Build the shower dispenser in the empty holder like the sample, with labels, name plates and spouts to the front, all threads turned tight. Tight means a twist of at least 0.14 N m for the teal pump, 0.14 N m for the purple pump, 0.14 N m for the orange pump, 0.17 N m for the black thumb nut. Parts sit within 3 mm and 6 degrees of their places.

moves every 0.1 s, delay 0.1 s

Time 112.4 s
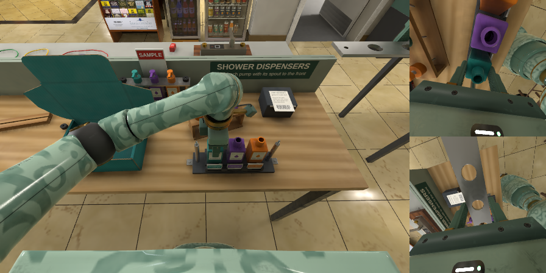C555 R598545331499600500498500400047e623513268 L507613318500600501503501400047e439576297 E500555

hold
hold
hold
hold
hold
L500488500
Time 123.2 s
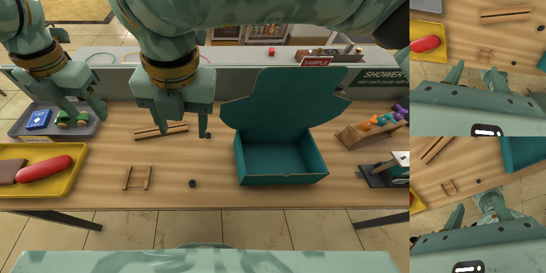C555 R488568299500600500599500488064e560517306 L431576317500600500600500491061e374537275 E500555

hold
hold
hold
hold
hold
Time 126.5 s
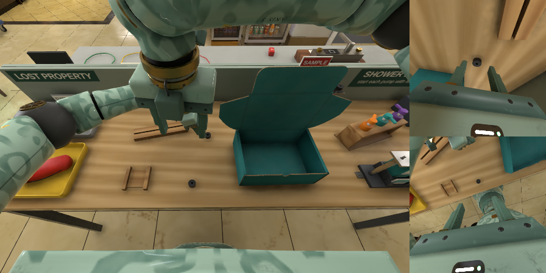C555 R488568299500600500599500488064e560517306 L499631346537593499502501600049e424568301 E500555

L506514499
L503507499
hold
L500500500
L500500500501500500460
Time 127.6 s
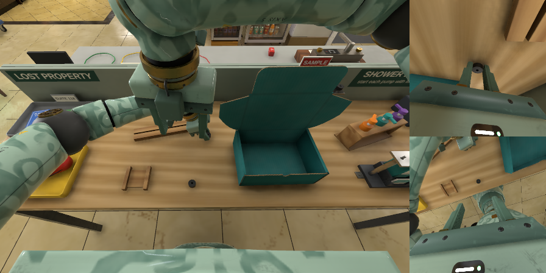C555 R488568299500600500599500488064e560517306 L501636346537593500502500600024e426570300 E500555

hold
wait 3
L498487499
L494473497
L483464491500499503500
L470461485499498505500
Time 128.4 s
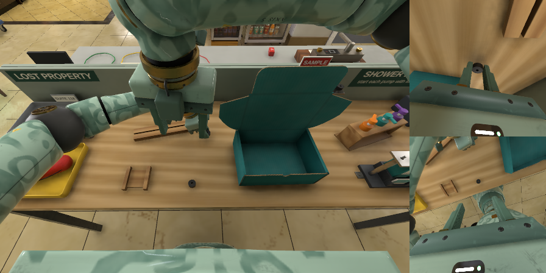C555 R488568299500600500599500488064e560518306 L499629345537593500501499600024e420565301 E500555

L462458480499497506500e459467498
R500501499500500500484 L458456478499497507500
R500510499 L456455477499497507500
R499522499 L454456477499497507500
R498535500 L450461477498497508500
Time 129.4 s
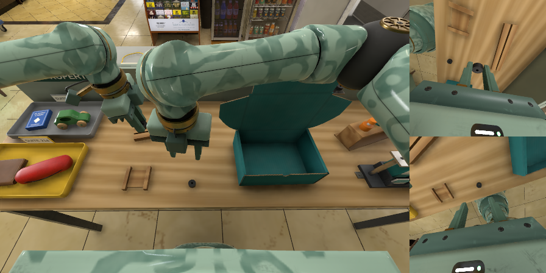C555 R487597299500600500599499488048e559542308 L448593322510599502488499599024e378536281 E500555

R499551500 L454500483498497508500
R499546500 L469500488498498505500
R499535500 L484500494
R499524500 L494500498499499502500
R500512500
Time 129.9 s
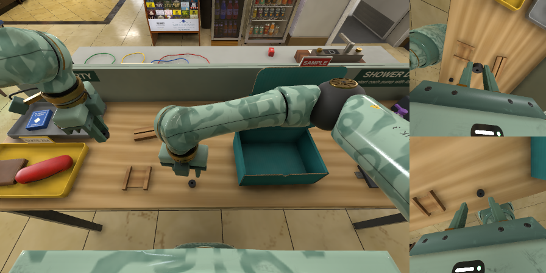C555 R486621298501600500599499488048e558559305 L430593315501600500483500599024e372535272 E500555

hold
hold
hold
hold
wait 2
R503510497
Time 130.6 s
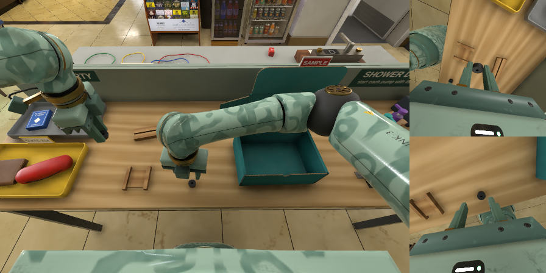C555 R486623298500600500599500488048e558560305 L430593316500600500483500598024e372535272 E500555

R506521495
R506527496500501501500
R504527498
R502523498
R501516499
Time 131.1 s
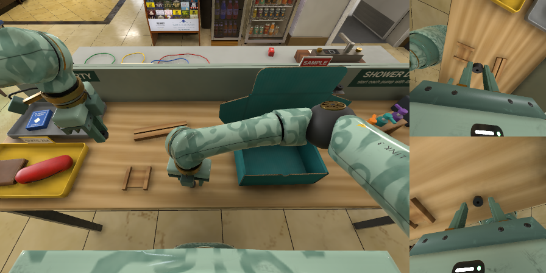C555 R489636297500600500599500487048e560568302 L430593315500600500483500598024e372535272 E500555

R500508500
hold
hold
R500499499500500500460
R500499500500500500460
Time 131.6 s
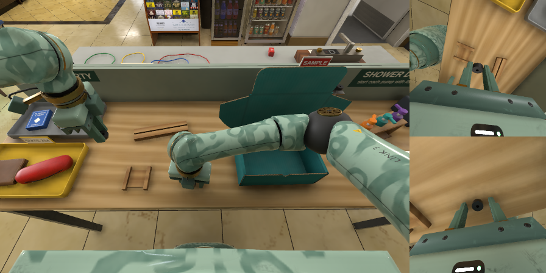C555 R489638297500600500599500487046e560570301 L430593316500600500483500598024e372535272 E500555

R500499500500500500460
R500500500500500500477
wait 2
R501488499
R504476500
R512466502500499500500
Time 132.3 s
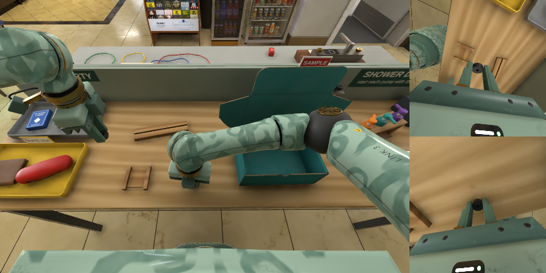C555 R489635297499600500599501487023e561566302 L430593315500600500483500598024e372535272 E500555

R521460504500498500500e521475508
R529455507500497499500
R533452508500497499500
R534450508500497499500
R534450507499497499500
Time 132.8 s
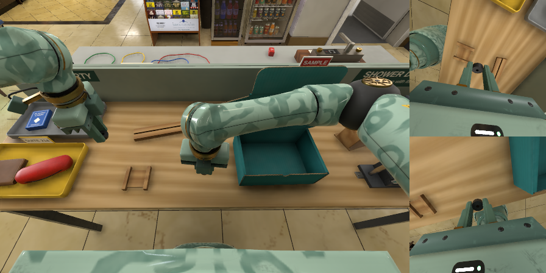C555 R502612300499600501600501491023e576549305 L430593315500600500483500598024e372535272 E500555

R534450507499498499500
R535451508500497499500
R538453508500497499500
R541456509499497499500
R546463511499496500500
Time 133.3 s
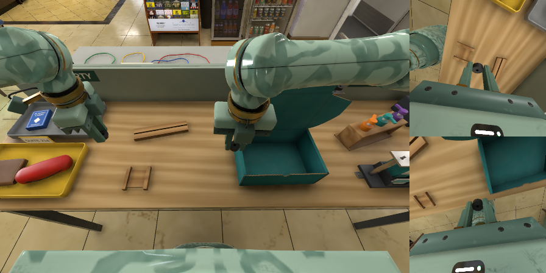C555 R521586305500600501600500496023e596530299 L430593315500600500483500598024e372535272 E500555

R551471512500496500500
R556482513500496499500
R558490514500495499500
R556496514500495499500
R553499513500496499500
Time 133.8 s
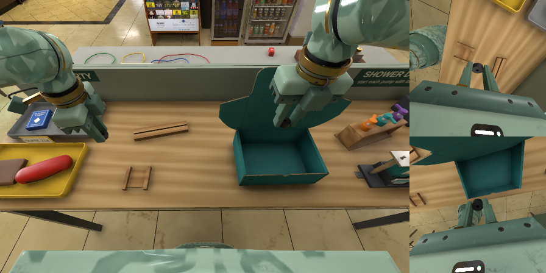C555 R549575312499600500600501505023e617530282 L430593315500600500483500598024e372535272 E500555

R542500510500497499500
R529500507500498499500
R515500503
R505500501
hold
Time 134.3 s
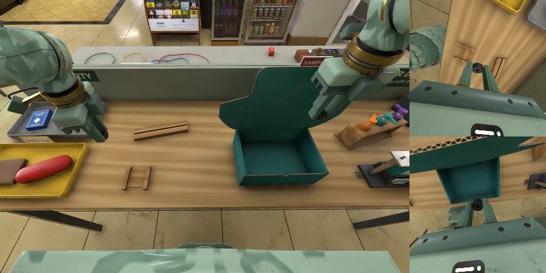C555 R565575315500600500600500508023e624532274 L430593315500600500483500598024e372535272 E500555

hold
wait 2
B500497500
B499492500
B499486501
B499481501
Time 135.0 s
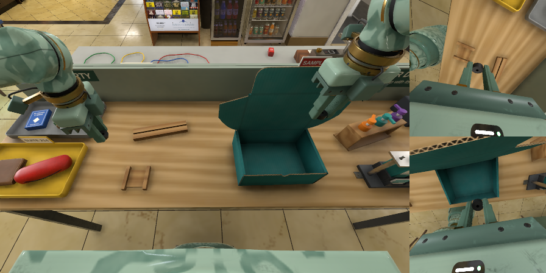C555 R565575316500600500600500508023e625532274 L430593315500600500483500598024e373535272 E500555

B498475500
B497470500
B497465501
B497461501
L501499500 B497456501
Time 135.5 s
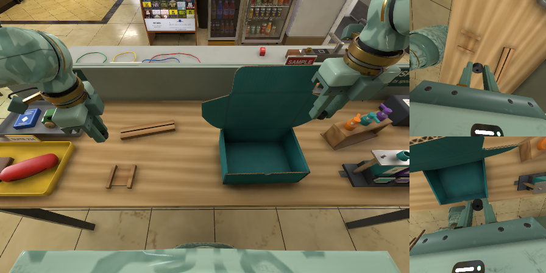C555 R565575316500600500600500508023e626532274 L430593315500600500483500598024e374535272 E500555

B496453501
B496450502
B496447502
B496444501
B495442501
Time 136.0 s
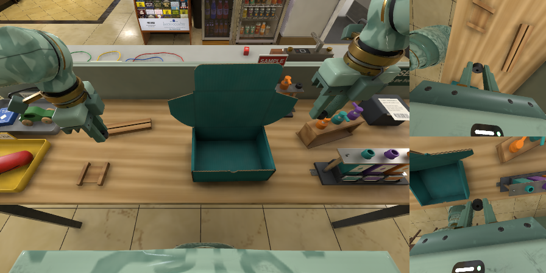C555 R565575316500600500600500508023e627532274 L430593316500600500483500598024e375535272 E500555

B495441501
B495441502
B496441502
B496441501
B495442501
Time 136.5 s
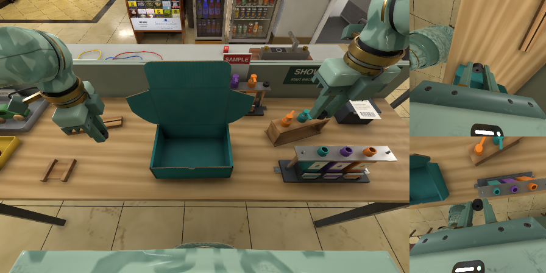C555 R565575316500600500600500508023e627532274 L430593316500600500483500598024e375535272 E500555

B495443501
B496446502
B496449501
B496452501
B497455501
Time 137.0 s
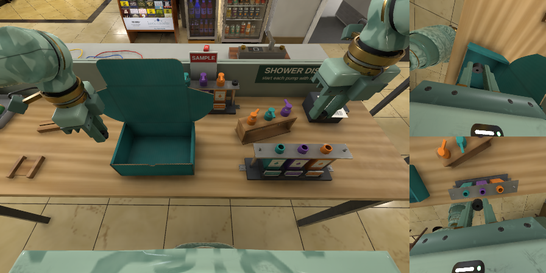C555 R565575316500600500600500508023e626532274 L430593315500600500483500598024e374535272 E500555

B497459501
B497463501
B497468501
B498474501
B498479500
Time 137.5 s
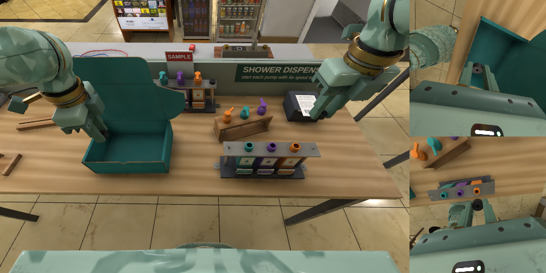C555 R565575316500600500600500508023e624532274 L430593315500600500483500598024e373535272 E500555

B499484500
B499490500
hold
hold
hold
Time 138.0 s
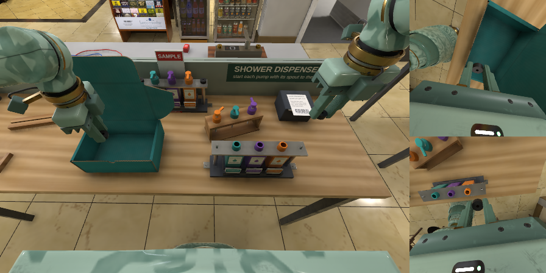C555 R565575316500600500600500508023e623532274 L430593315500600500483500598024e372535272 E500555

hold
hold
hold
hold
R500499510 L513500499500500498500
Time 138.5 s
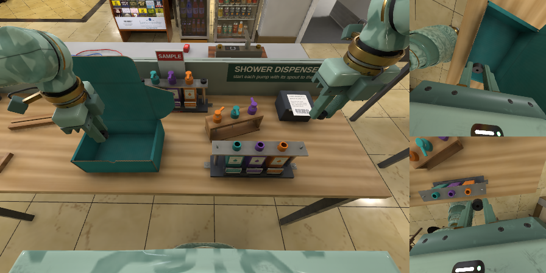C555 R565575316500600500600500508023e624532274 L430593315500600500483500598024e372535272 E500555

R500499521 L529500499501500496500
R501500531 L546501500501500494500
R501500535 L557502500502501492500
R501500530 L563501499502501491500
R500499522 L565501499502500491500
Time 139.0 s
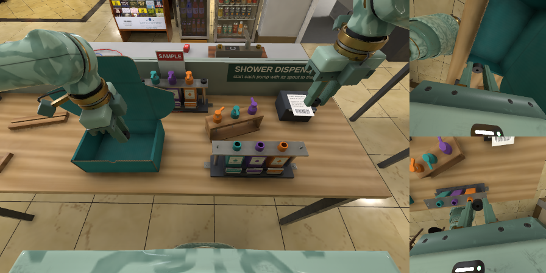C555 R565575329500600499600500508023e618532282 L452594315509600502483500599024e382537285 E500555

R500499511 L567501499502500490500
L567501499502501490500
R500500500 L567500499502501490500
L566500499502500490500
L562502500502500491500
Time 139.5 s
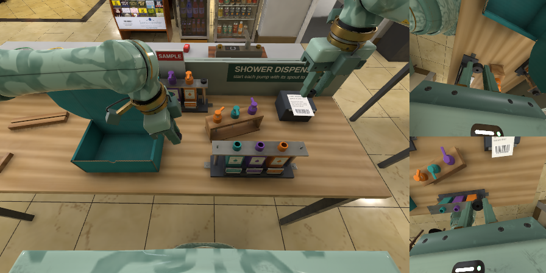C555 R565575334500600500600500509023e616533283 L487594315525597504485500599024e404541301 E500555

L556503500502500492500
R500499499 L542505499502500493500
L528507499501500495500
L513504500
hold
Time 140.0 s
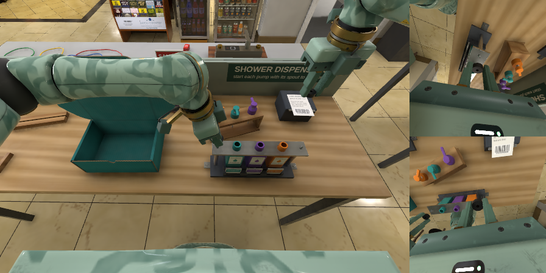C555 R565575334500600500600500509023e616533283 L510597315536593506485500599024e418546305 E500555

hold
L500500500
hold
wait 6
L495506499
L491512499
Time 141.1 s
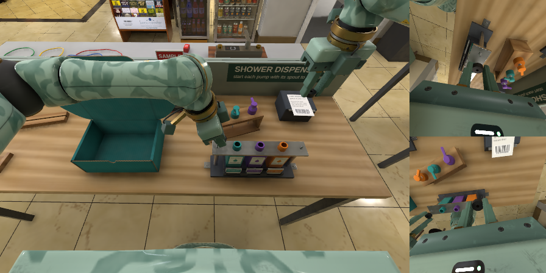C555 R565575334500600500600500508023e616533283 L510599315536593506485499599024e417547305 E500555

L493514500500500499500
L497512500
L500507499
L500502499
hold
